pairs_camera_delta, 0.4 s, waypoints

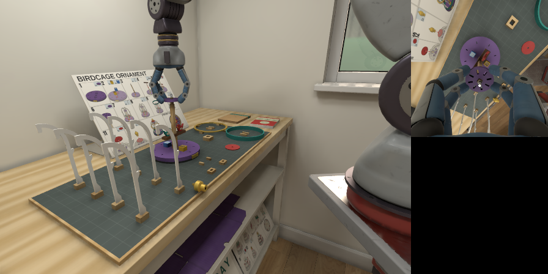R -105 -121 701, 1 95 32, 100 -2 1, 32, tips 19 -24 146, 18 25 146, -18 28 146, -18 -28 146. Base. Camera 1105, -2 -95 -33

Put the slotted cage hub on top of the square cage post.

position x=+0 y=+9 z=+3 grip=-14 thumb thumb_x=-1 thumb_y=+2 thumb_z=-1 index index_x=+1 index_y=-2 index_z=-1 middle middle_x=+1 middle_y=-8 middle_z=-2 ring ring_x=+1 ring_y=+8 ring_z=-2 | base forward=+0 left=+0 turn_left=+0.0
